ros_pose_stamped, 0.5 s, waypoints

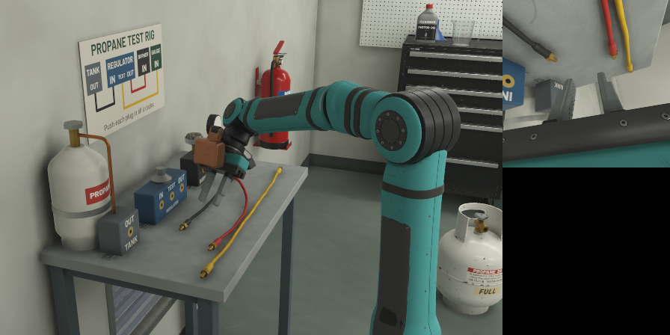R 571 -158 941, 9 63 -77, -99 14 0, 32. Camera -22 906 1499, 39 -85 -36, -91 -42 1
pose: {position: {x: 0.5712, y: -0.1581, z: 0.9407}, orientation: {x: -0.617, y: 0.709, z: 0.223, w: 0.257}}
gripper: {position: 0.0323}

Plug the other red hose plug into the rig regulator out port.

pose: {position: {x: 0.5567, y: -0.1266, z: 0.9382}, orientation: {x: -0.671, y: 0.657, z: 0.248, w: 0.238}}
